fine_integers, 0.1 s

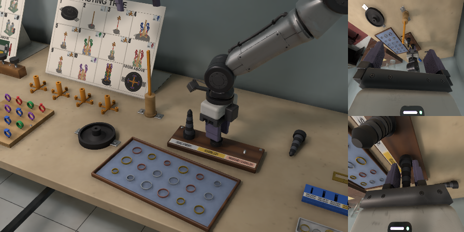R 123 -270 62, 0 -1 -100, 94 -34 0, 31. L 279 13 319, -20 -18 -96, 67 -74 0, 94. Base. Camera -669 -430 670, 77 27 -57, 34 -94 0
12259,-27015,6214,25617,18040,-70,3104,27889,1348,31933,28170,10881,-3860,9400,0,0,0

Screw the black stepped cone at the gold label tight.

12236,-27010,6231,25607,18052,-71,4,27905,1325,31928,28168,10882,-3861,9400,-7,12,-2
